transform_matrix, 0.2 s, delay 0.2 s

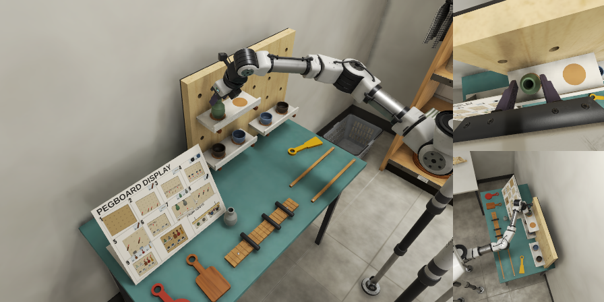R 955 72 1135, 51 -15 -85, -29 -96 0, 46. Base. Camera 481 894 1801, 34 -63 -70, -88 -48 1
matrix: 0.811 -0.288 0.509 0.955 -0.243 -0.958 -0.155 0.072 0.532 0.001 -0.847 1.135; gripper: 0.046
base: 0.000 0.000 0.000

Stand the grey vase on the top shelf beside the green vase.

matrix: 0.812 -0.288 0.508 0.953 -0.243 -0.958 -0.155 0.073 0.531 0.002 -0.847 1.141
